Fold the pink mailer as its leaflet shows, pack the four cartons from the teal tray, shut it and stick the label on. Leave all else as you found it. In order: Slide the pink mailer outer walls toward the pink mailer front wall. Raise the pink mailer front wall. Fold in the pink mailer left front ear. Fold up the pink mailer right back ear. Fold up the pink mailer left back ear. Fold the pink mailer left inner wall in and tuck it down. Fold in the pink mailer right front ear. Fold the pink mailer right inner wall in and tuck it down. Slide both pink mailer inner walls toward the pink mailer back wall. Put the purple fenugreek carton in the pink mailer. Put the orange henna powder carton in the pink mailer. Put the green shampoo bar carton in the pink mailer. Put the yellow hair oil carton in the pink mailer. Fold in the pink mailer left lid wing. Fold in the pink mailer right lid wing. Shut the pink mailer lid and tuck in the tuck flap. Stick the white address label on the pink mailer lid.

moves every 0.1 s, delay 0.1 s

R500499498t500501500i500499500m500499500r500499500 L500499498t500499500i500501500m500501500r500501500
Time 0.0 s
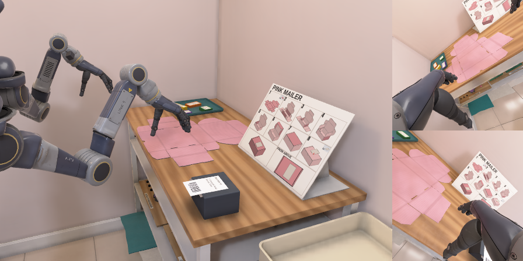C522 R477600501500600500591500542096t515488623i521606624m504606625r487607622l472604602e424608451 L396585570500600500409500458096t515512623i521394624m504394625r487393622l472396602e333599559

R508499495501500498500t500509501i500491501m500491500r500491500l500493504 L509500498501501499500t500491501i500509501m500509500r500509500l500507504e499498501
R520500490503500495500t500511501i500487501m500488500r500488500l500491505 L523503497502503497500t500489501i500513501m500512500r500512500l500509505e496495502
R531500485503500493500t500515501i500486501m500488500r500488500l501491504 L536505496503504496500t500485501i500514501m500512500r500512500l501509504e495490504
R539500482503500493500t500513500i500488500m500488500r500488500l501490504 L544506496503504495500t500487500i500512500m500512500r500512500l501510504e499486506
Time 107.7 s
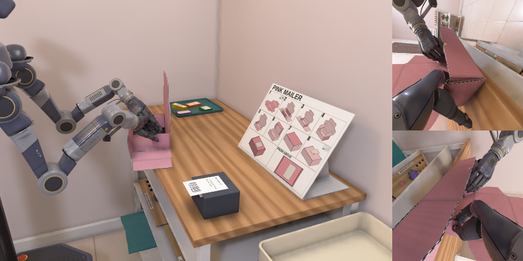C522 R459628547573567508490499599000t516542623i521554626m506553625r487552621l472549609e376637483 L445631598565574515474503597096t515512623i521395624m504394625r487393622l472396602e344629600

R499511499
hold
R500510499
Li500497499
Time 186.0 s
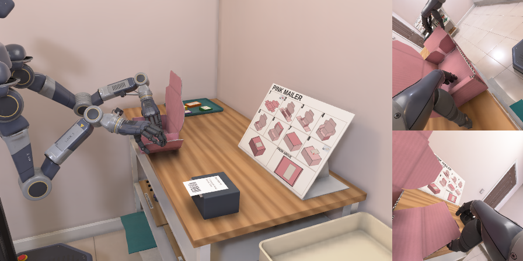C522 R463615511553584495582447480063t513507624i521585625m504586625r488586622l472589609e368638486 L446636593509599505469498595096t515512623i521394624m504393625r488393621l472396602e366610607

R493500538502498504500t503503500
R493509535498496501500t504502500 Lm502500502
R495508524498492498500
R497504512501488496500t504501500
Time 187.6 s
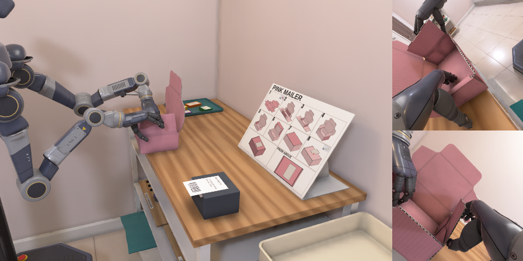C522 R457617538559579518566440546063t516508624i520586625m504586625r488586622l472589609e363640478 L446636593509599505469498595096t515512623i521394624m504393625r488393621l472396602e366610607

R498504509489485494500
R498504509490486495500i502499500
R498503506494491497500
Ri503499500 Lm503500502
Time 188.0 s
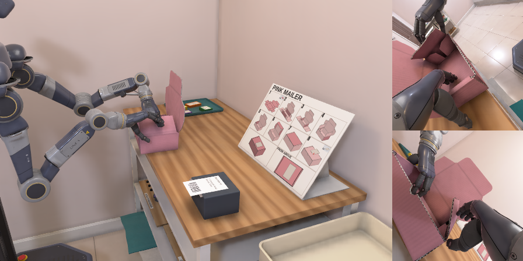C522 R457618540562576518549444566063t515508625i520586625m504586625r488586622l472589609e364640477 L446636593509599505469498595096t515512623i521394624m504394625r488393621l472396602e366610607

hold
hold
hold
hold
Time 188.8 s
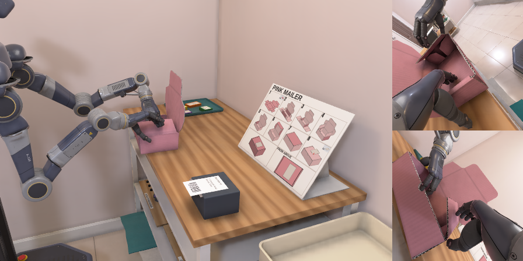C522 R458619542563575519538449577062t515508625i522584626m504586625r488586622l472589609e367639478 L446636593509599505468498595096t515512623i521394624m504393625r488393621l472396602e366610607

R506506504488486495500
R507507502488486496500
R507507501488486497500
R506507501488486497500
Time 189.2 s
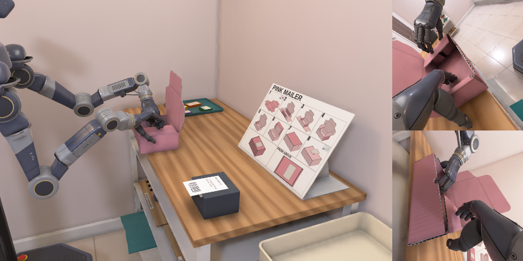C522 R460621543564574520516462591063t515508625i522585626m504586625r488586622l472589609e373638481 L446636593509599505468498595096t515512623i521394624m504393625r488393621l472396602e366610607

R506507500488486496500
R506508498487487497500i500499500 Lm502502502
R506509498487487497500i500499500
R506509498487486497500
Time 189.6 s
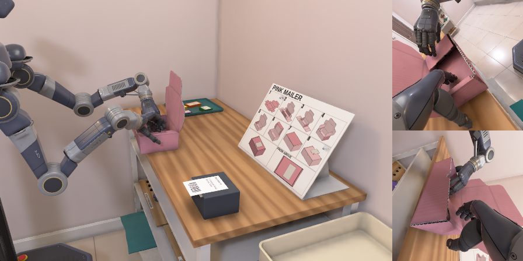C522 R463623543564574520494479598063t515508625i521587625m504586625r488586622l472589609e381636482 L446636593510599505468498595096t515512623i521394624m504393625r488393621l472396602e366610607

R507509497487486497500
R506508498488488497500 Lm503502502
R504504498493493498500
Ri501498500
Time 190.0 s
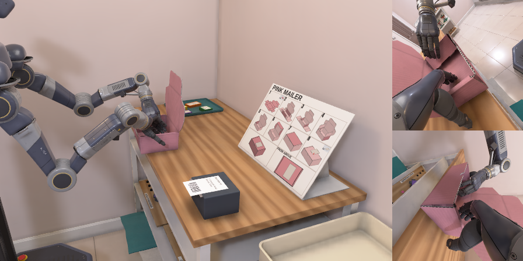C522 R465626543564574520474496597063t515508625i521586625m504586625r488586622l472589609e387633483 L446636593510599505468498595096t515512623i521394624m504393625r488393621l472396602e366610607

hold
Lm502502502
R501502500t500503500i500499500m500496500r500496500l500497500
R502505499501500499500t500511500i500499500m500488500r500488500l500489500
R503508499502499499500i499500500m500488500
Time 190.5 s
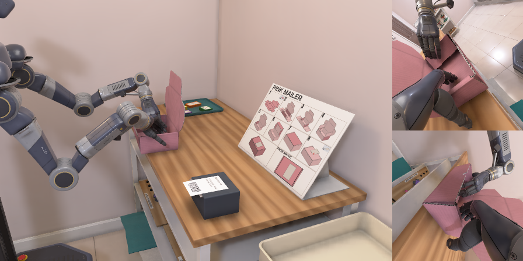C522 R465627543564574521473496596058t515511625i521586625m504581625r488582622l473585611e387633483 L446636593510599505468498595096t515512623i521394624m504393625r488393621l472396602e366610607

R504510498502499499500t500511500i501500500m500488500r500488500
R504511498502500498500t500510500i501500500m500501500r500489500l500493499
R503510498503501498500t500510500i501500500r500494500l500489500
R502508498503501499500t500501499i500497500m501498499r500504500l500499500 Lm502503502
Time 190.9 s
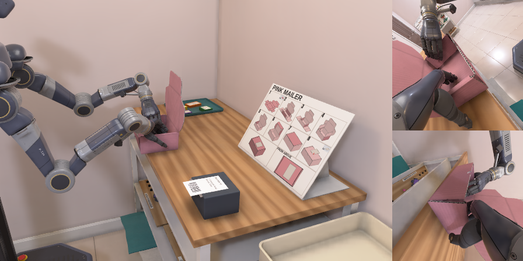C522 R466630543566572524472494596044t515522625i522586625m503577626r488569622l472575609e385634482 L446636593510599505468498595096t515512623i521394624m504393625r488393621l472396602e366610607

Rt501512496i499490500m501492499
R502504498t502526490i499482498m501487497
Rt504536484i499478497m501485496
Rt503526488r500499499
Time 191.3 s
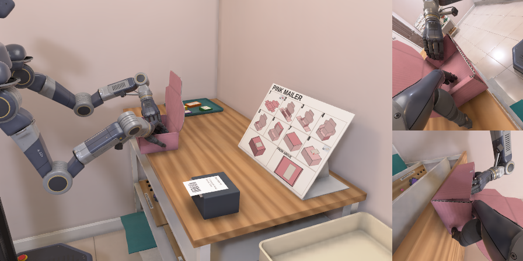C522 R467632543566571525473492596020t516538620i521574625m504571624r488574622l472576609e383635481 L446636593509599505468498595096t515512623i521394624m504393625r488393621l472396602e366610607

Rt503522490i500485497m500485497r500494498l500495500
Rt503523489i500484496m500484496l500493500
Rt503524488r500495499l500494500
Rt504528485i499484495m501483495r500497500l500494500
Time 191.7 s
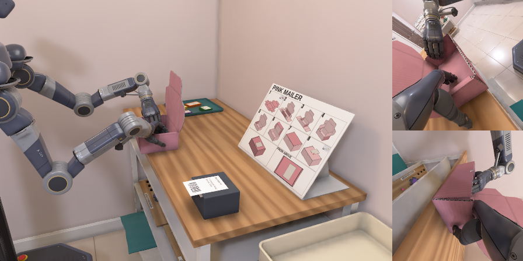C522 R467632542566571524473492596010t516542620i521566624m504566624r488568620l472570609e383635481 L446636593509599505469498595096t515512623i521394624m504394625r488393621l472396602e366610607

Rt503526487i499488497r500497500
Rt503522489m500489497l500495500
Rt502517493i500492500m499497501r500496501l500498500 Lm502501501
Ri501486495m500485493r500490500l499490500
Rm501484492r500489499l499491501
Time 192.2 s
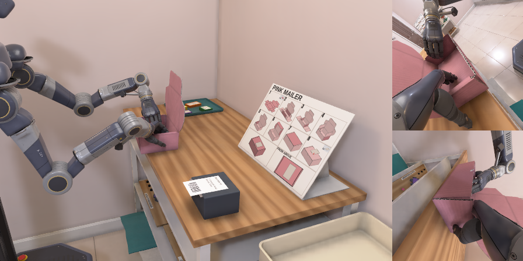C522 R467632542566571524473492596005t516543621i520561624m504563626r488565621l472566609e383635481 L446636592509599505469498595096t515512623i521394624m504394625r488393621l472396602e366610607

Rr499488498
Rt503521490i499490496m500488494r500487496l501490499
Rm500490495r501486495l503488497 Lm503502502
Rt503523489i499492497r502485493
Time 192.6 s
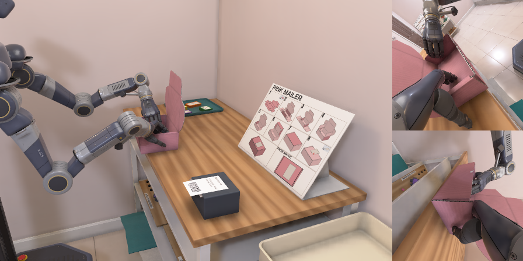C522 R466632543566571524472493596004t516538622i522557622m503558624r486559622l470560611e383635481 L446636593509599505468498595096t515512623i521394624m504393625r488393621l472396602e366610607

hold
hold
Lm503503503
hold
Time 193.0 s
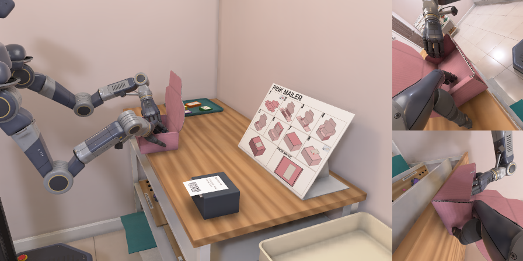C522 R466632543566571524471494596004t515537622i522556622m504557623r484557621l470558611e384635481 L446636593510599505468498595096t515512623i521394624m504393625r488393621l472396602e366610607

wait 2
R502503498501502499500t500500501i499508503m501503502r503500500l503502499
R502507499500502497500t501506499i499504502m501501501
R501511499500501497500t501512497i499500501m501499500r503499500 Lm503504502
R500513499499501497500t502514496i499496499m500497499r501497499l500500499
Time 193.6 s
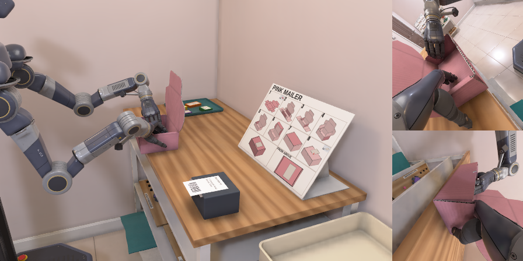C522 R467633543569569523472496596007t515537623i521560624m504559624r487559622l473560610e382635481 L446636593510599505468498595096t515512623i521394624m504393626r488393621l472396602e366610607

R500516499t503514496i499496499m500496499l499498499
R500519499t502514495i500497499l500498499 Lm503503501
R501519499
Ri500497499r501497499
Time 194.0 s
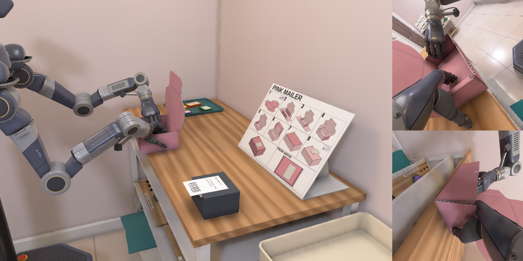C522 R467633543569569521473497596005t513538623i521558624m504559625r487559622l472560609e382635481 L446636593510599505468498595096t515512623i521394624m504393625r488393621l472396602e366610607

L499511499504501504500
Rl501499500
R501517499t503510497i500498499m500497499r500498499
R501511499500499500500t501504499i500499500m500499500r500499500l500499500
R502503500499499502500t500499500i500501500m500501500r500501500l500501500
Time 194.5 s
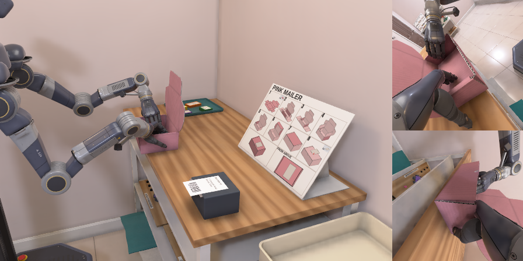C522 R466633543567571521473497596006t512538623i521558624m504559625r487559622l472560609e383635481 L446636593509599505468498595096t515512623i521394624m504394625r488393621l472396602e366610607

R503497500499499503500t501498500i500502500m500502500r500502500l500502500
R502493499500500503500t501497500i500504500m500504500r500504500l500503500
R501493499500500502500t500496500i500504500m500504500r500505500l500505500
Rt501487501i500512501m500511500r500510500l499512500
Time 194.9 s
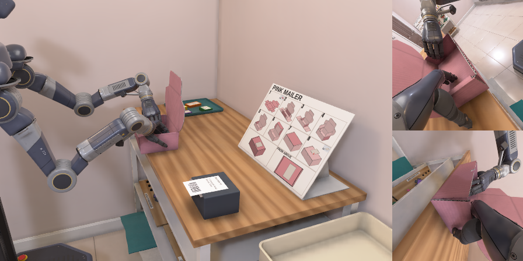C522 R467632543563575520473497596013t513535623i521562624m504563625r487563622l472563609e387633482 L447636593509599505468498595096t515512623i521394624m505394625r488393621l472396602e366610607

Ri500510501r500510500l500510500
Rt501490501i500507501l501509500
Rt501496500
Rt501498500l501502500
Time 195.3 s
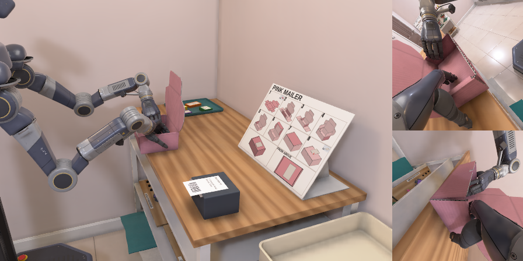C522 R467631543563575520473497596034t514523624i521572625m504572625r487573622l472575609e387633482 L447636593509599505468498595096t515512623i521394624m505394625r488393621l472396602e366610607

Lm502502503
hold
Lm501502503
hold
R500501501
hold
R500500500 Lm502501501
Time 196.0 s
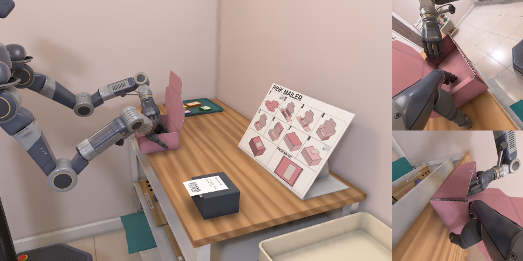C522 R467632543563575520473497596035t515522624i521572625m504572625r487573622l473575609e387633482 L446636593509599505468498595096t515512623i521394624m504394626r488393621l472396602e366610607

hold
R500501499t500503500m500499500r500497500l500498500 L497507500t500487502i500509502m500509500r500509500l500506503
R499502499t501512497i500495499m500497499 L497497499t500483502i500512502m500512500r500513500l501509505
R499502499t500504499i500499500m500499500 L498492500505500499500t500485501i500513501r500512500
Rt501512497i500493499m500496499 L500493502505500491500t500490500i500510500m500511500r500512500l500506503
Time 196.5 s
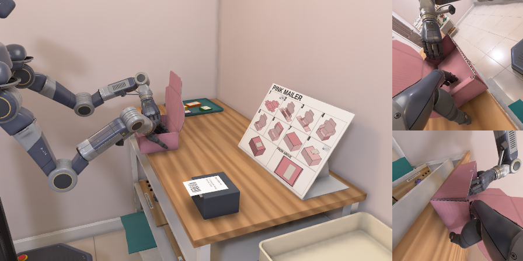C522 R467632543563575520473497596031t515525624i521571625m504571625r487571622l473573609e386634482 L446636593507600506469496595087t515502625i521401626m504399626r488401621l472401605e367609607

Rt500498501i500501500m500500501 L499496503504500485500t500490500i500509500m500511500r500512500l500507503e483514504
Rt499494502i500501501 L499498504504501483500t500488500i500510500m500512500r500512500l500509502
R499500500t499491502 L499498504504501483500t500489500i500510500m500512500r500512500l500511501
L500499503503500484500t500491500i500510500m500512500r500512500l500512500
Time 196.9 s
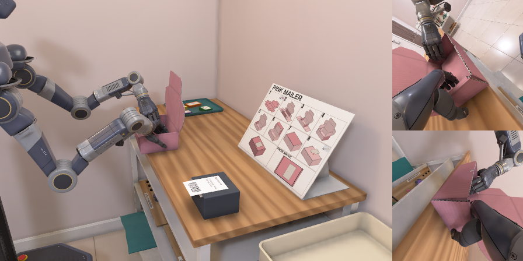C522 R467632543563575520473497596027t515527624i521569625m504570625r487570622l473573609e386634482 L447633595529595513468497595056t515486625i521416626m504416626r488418621l473413609e358617608

L501499503503500484500t500492500i500511500m500512500r500510500l500511500
L501499503503500483500t500497499i500503499m500502499r500503500l500506500
L500500504503500483500t501482496i499511498m500505499r500503500l500506500
L500500503504500483500t500498499i500504499m500502499
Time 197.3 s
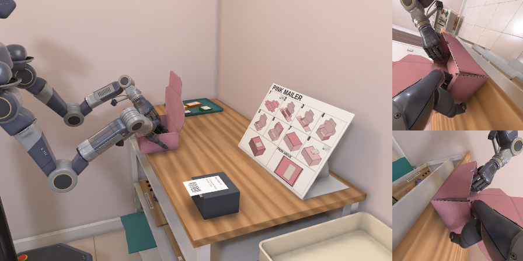C522 R467632543563575520473497596031t515524624i521570626m504570626r487570622l473573609e386634482 L449633596552584517468501595037t515478624i521426625m504426625r488428621l472424609e349625604

L500499502503500487500t501484496i500512498m500507499
Lt499507502i500499501m500502501
L500500500t500493499i500503500m500502500
Lt499509502i500495501m500499501
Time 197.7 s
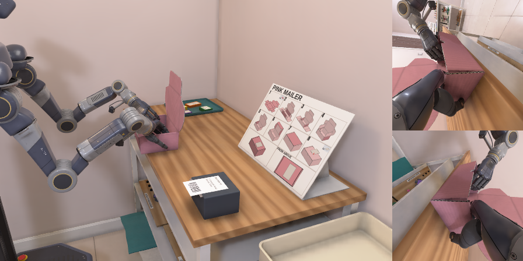C522 R467632543563575520473497596031t515524624i521570626m504570626r487570622l473573609e386634482 L449632597564574520468503595022t515469623i521434625m504431625r488430621l472428609e345628601

hold
hold
hold
R498499499
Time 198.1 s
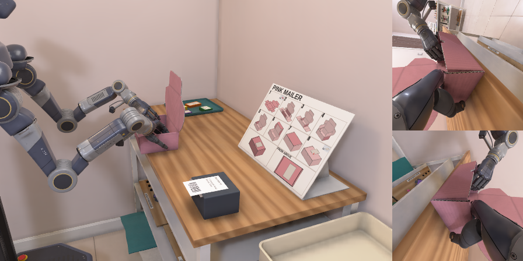C522 R467632543563575520473497596031t515524624i521570626m504570626r487570622l473573609e386634482 L449632597564575519468503595030t515475624i521430625m504430625r488430621l472428609e345628601

hold
hold
hold
Rt500505500i500494500m500494500r500494500l500496500 Lt500495500i500504500m500505500r500505500l500505500
hold
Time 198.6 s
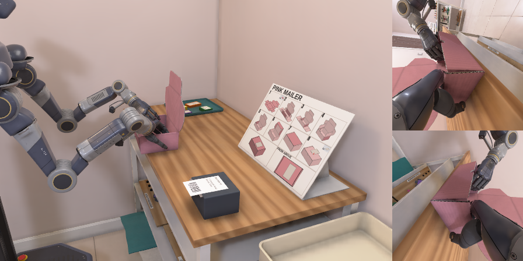C522 R467632543563575520473497596029t515524624i521569626m504569626r487569622l473572609e386634482 L449632597564575519468503595029t515475624i521431625m504431626r488430621l472428609e345628601

Rt500505500i500493500m500494500r500494500l500495500 Li500504500m500505500l500505500
Rt500504500i500493499m500494499r500494500l500495500 Lt500496500i500504500m500506500r500505500l500505500
Rt500504500i500494500m500494500r500494500l500495500 Li500504500m500505500r500505500l500505500
Rt500504500i500494500m500495500r500494499l500494500 Lt500497500i500504500m500506499l500505500
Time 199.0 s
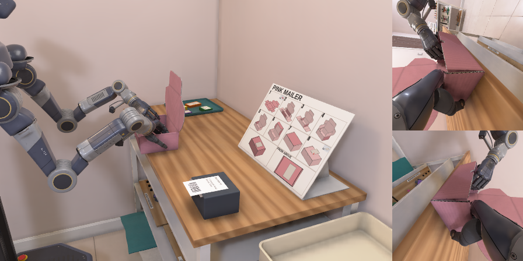C522 R467632543563575520473497596015t515530624i521560625m504561625r487561622l472566609e386634482 L449632597564575519468503595017t515469624i521436625m504438626r488437622l472435609e345628601

Rt500504500i500495500m500495500r500494499l500494500 Lt500497500i500504500m500506499r500505500l500505500
Rt500504500i500494500m500494500r500494500l500494500 Lt500497500i500504500m500505500r500505500l500505500
Rt500504500i500499500m500494500r501500500l500494500 Lt500496500i500504500m500499500l500505500
Rt500501499i500498499m500499499r501499500l500492500 Lt500496500i500505500m500499500r499500500l500505500
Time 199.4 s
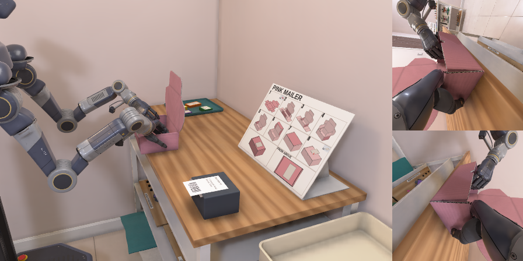C522 R466632543563575520472497596007t515534625i521556626m504556626r487556622l472558610e386634482 L449632597564575519468503595010t515466624i521441625m504442626r488442622l472441609e345628601

Rt501506498i500496498r501497499 Lt500496500i500505500r500499500l500505500
Rt501510497i500494498m500498498r500498499l501498499 Lt500501500i500503500l501500500
Rt501512497i500494498r500498499l501497499 Lt501496499i500501499m500502499r500501500l501502499
Rm500497499 Lt501492497i500503498m500503499r500502499l501503499
Ri499494498m500497499l501498499 Lt501488496i499505497m500504498l501502499
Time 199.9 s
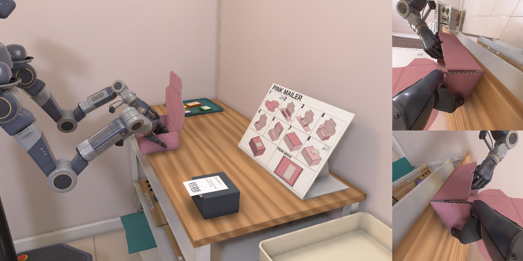C522 R467632543563575520472498596006t515535624i521555625m504556625r488556622l472556610e386634482 L449632597564575519468502595008t515465624i521443626m504441625r488441622l472442609e345628601

Rl501497499 Lm500503499r500502499
hold
R504499497l501498499 L502499498
R511499495500499500500 L508499495500498499500l500501500
R517500493 L513499493t501491497
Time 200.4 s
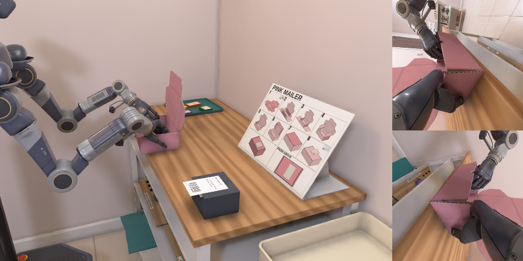C522 R468632542563575520472498596005t515535624i520555626m504556625r488556622l472556610e388633482 L450632597564575520468502595006t515463624i520443625m504442625r487442621l472442609e346628601

R519499492501499500500 L514499492500498500500
R518499492501498500500 L514499492500497500500
R518499492501498499500 L514499492
R518499492501498499500 L513499492499498500500
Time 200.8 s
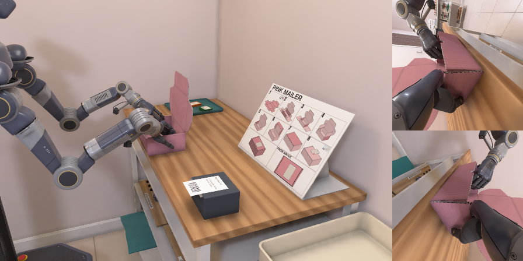C522 R476632540563575522469498595005t515535624i520555626m504556625r488556622l472556609e394630482 L457632594563574522465502594006t515463624i520443625m504442625r487442621l472442610e351626601

R518499492 L513499492499498500500
R514499494500499500500 L510499493500498500500
hold
hold
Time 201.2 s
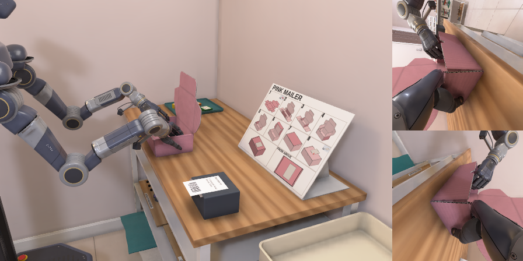C522 R483632537562575524467498594005t515535624i520555626m504556625r488556622l472556609e398627482 L462632590562575523463502593006t515463624i520443625m504442625r487442621l472442610e354624601

R499499499l500499500 Li500505499l500503499
L499499500
Rt500506498i500497499m500498499r500499500 Lt500495499i500503500m500502500r500501500l500501500
Rt500499500i500499500m500499500r500499500l500499500 Lt500499500i500500499m500500501r500500501l500499500
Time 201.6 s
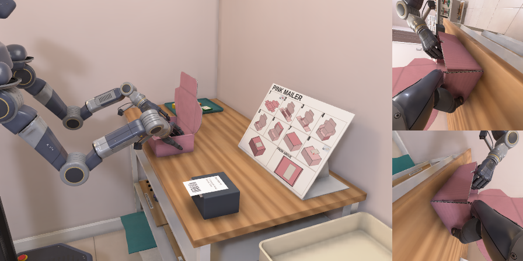C522 R483632537562574524467498594005t515535624i520555626m504556625r488556622l472556610e398627482 L462632590562575523463502593006t515463624i521443625m504442625r487442622l471442609e354624601

Rt500498500i500501500m500502500r500501500l500501500 Lt500501500i500498499m500498500r500498500l500498500
Rt500497500i500503500m500503500r500503500l500502500 Lt500503499i500497499m500497499r500497500l500497500
Rt500497500i500504500m500504500r500505500l501503500 Lt500504500i500496500m500496499r500496499l500497500
Rt500493500i500511500m500509500r500509500l500508499 Lt500508500i500492500m500492499r500492500l500490500
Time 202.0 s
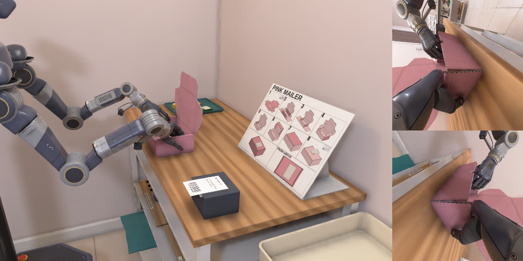C522 R483632537562574524467498594012t515532624i521558626m504559626r488559622l472558610e398627482 L462632591562575524462502593012t515466623i521439625m504439625r487439622l472439610e354624601

Rt500486500i500518499m500515500r500512499l499517500 Lt500516501i500484501m500485500r500486500l500483500
Rt500485500i500518500m500515500r500515500l499516500 Lt500516501i500485501m500485501r500489500
Rt500490500m500512500l500513500 Lr500490500l501489499
Rr500508500l501508499 Lm500496500
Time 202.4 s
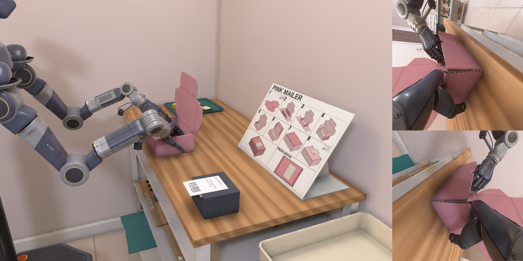C522 R483632537562574524467498594044t515517624i521577626m504575626r487575622l472575610e398627482 L462632591562575523462502593044t515482625i521424626m504423626r487425622l472422609e354624601

hold
Ll500499500
Rl500501500
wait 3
R497492498 L497492500
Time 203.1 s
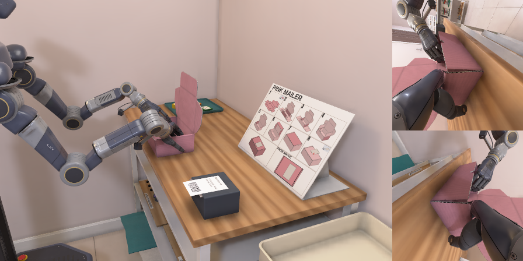C522 R483632537562574524467498594047t515516624i521578626m504578626r487578622l472581609e398627482 L462632591562575523462502593047t515484625i521423626m504422625r487422622l473420609e354624601

R494479495 L492479501
R493470493502503502500 L489470501497497500500
R492470494506509504500e501497506 L487469501492492501500
R491471491508513506500 L482472502488489503500
